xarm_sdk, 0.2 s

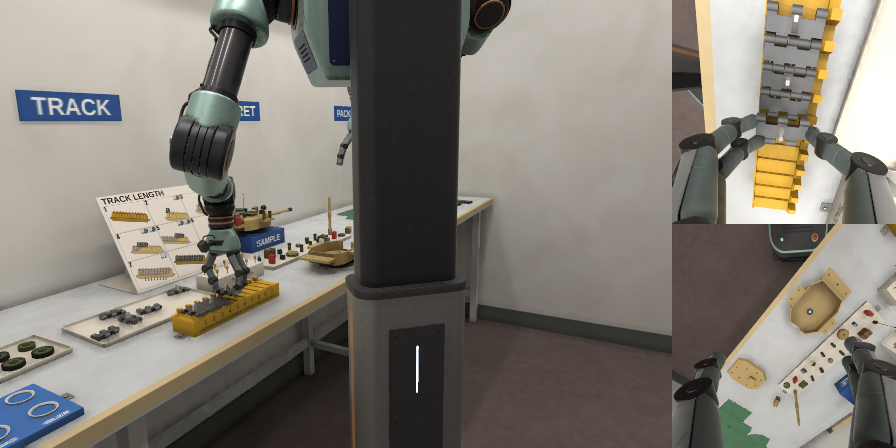R 608 -126 338, 0 0 -100, 0 100 0, 126, tips 0 -75 146, 12 74 147, -12 74 147. L 241 327 68, -4 0 -100, 64 77 -3, 46, tips 0 32 145, 12 -36 147, -12 -28 146. Base. Camera -902 309 441, 96 -22 -20, -23 -97 -3
right.set_servo_cartesian([607.7, -126.4, 337.9, -179.9, -0.1, 180.0])
right.set_gripper_position(850)
right.move_thumb(0.0, -74.9, 145.6)
right.move_index(11.5, 73.6, 146.7)
right.move_middle(-11.5, 73.6, 146.7)
left.set_servo_cartesian([241.0, 327.2, 68.1, -178.3, -1.8, 140.4])
left.set_gripper_position(313)
left.move_thumb(0.0, 31.8, 145.1)
left.move_index(11.5, -35.6, 147.0)
left.move_middle(-11.5, -27.9, 145.8)
base.move(0.0, 0.0, 0.0)

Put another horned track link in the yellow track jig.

right.set_servo_cartesian([607.7, -126.3, 337.9, -180.0, -0.1, 180.0])
left.set_servo_cartesian([240.2, 326.3, 67.1, -178.2, -1.8, 139.4])
left.set_gripper_position(214)
left.move_thumb(0.0, 22.5, 143.2)
left.move_index(11.5, -20.4, 144.6)
left.move_middle(-11.5, -26.7, 145.5)
base.move(0.0, -0.1, 0.0)
